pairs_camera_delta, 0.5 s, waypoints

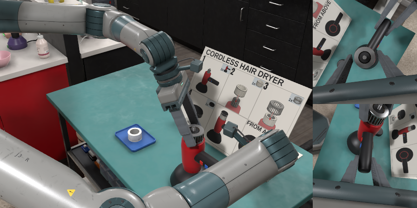R 174 181 924, -21 35 92, 79 -49 36, 34. L 101 80 978, 38 83 40, -27 51 -82, 73. Base. Camera 770, -3 -85 -53

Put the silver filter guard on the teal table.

R: position x=+0 y=+0 z=+0 rotation rx=+0.0 ry=+0.1 rz=-0.1 grip=-10 | L: position x=+0 y=+1 z=+0 rotation rx=+0.2 ry=+0.0 rz=-0.1 grip=-27 | base forward=+0 left=+0 turn_left=+0.0
